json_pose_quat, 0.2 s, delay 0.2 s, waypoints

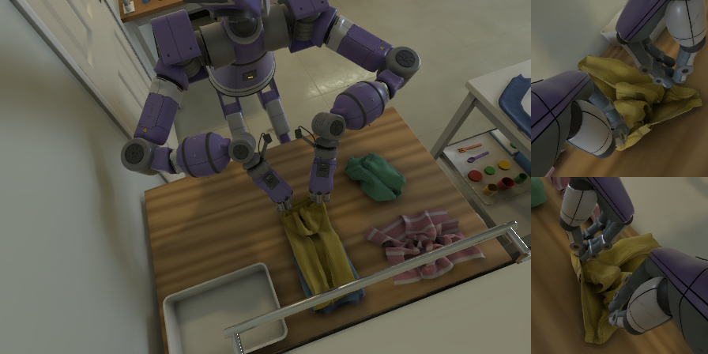R 506 -50 65, 8 4 -100, 90 42 9, 0, tips 14 41 124, 21 55 126, 4 55 125, -12 54 122. L 523 48 63, 7 -3 -100, -87 49 -8, 0, tips 15 -48 121, 20 -55 125, 4 -51 123, -13 -49 122. Base. Camera 873 -133 872, -50 6 -86, 32 94 -11
{"right": {"position": [0.506, -0.050, 0.065], "rotation": [0.026, 0.536, 0.843, 0.038], "gripper": 0.000, "thumb": [0.014, 0.041, 0.124], "index": [0.021, 0.055, 0.126], "middle": [0.004, 0.055, 0.125], "ring": [-0.012, 0.054, 0.122]}, "left": {"position": [0.523, 0.048, 0.063], "rotation": [0.022, -0.506, 0.862, -0.033], "gripper": 0.000, "thumb": [0.015, -0.048, 0.121], "index": [0.020, -0.055, 0.125], "middle": [0.004, -0.051, 0.123], "ring": [-0.013, -0.049, 0.122]}, "base": [0.000, 0.000, 0.000]}

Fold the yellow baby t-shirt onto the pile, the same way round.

{"right": {"position": [0.501, -0.047, 0.063], "rotation": [0.041, 0.565, 0.822, 0.054], "gripper": 0.013, "thumb": [0.015, 0.031, 0.124], "index": [0.021, 0.063, 0.126], "middle": [0.004, 0.064, 0.126], "ring": [-0.012, 0.064, 0.122]}, "left": {"position": [0.523, 0.048, 0.062], "rotation": [0.022, -0.504, 0.863, -0.032], "thumb": [0.018, -0.064, 0.113], "index": [0.020, -0.038, 0.118], "middle": [0.005, -0.048, 0.121], "ring": [-0.013, -0.051, 0.122]}}
